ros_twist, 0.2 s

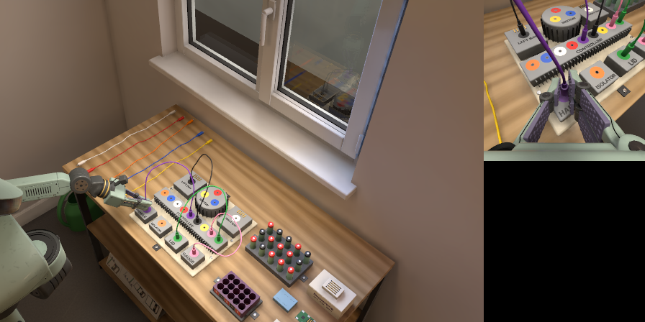R 641 134 863, 65 -45 -61, -57 -82 0, 12. Base. Camera 104 -818 2170, 52 47 -71, 71 -71 4

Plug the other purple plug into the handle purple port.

twist: {linear: {x: -0.001, y: -0.002, z: -0.005}, angular: {x: 0.00, y: 0.00, z: 0.00}}
gripper: {position: 0.006}
cmd_vel: {linear: {x: 0.000, y: 0.000}, angular: {z: 0.00}}
